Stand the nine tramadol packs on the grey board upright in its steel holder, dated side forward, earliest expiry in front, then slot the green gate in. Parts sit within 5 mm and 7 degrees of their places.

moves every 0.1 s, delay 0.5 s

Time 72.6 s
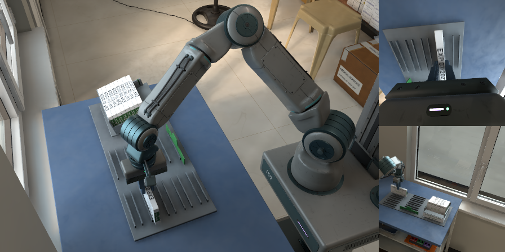C546 R467724406501600500407501462015e530627457

R495490555
R495490556
R495490554
R495491554
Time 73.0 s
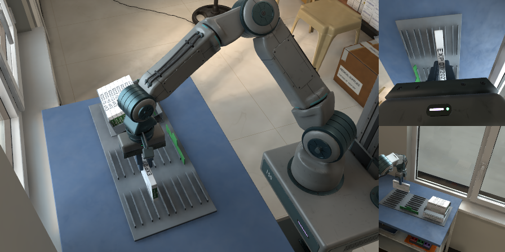C546 R466709419500600500407500462015e539623463

R495491555
R495490555
R495490555
R494490555
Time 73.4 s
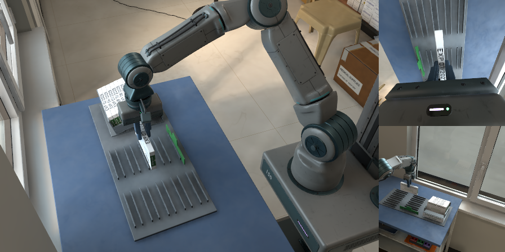C546 R463705443501600500407500462015e544624472

R494490555
R494490555
R495492554
R495496553
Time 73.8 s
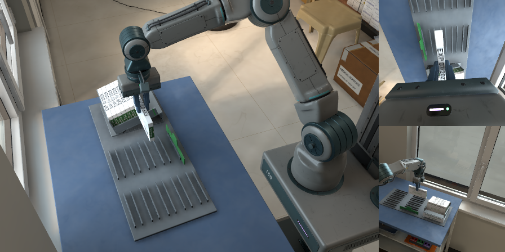C546 R461701466500600500407500462015e547627479

R495510545
R496525534
R498531518
R500527506
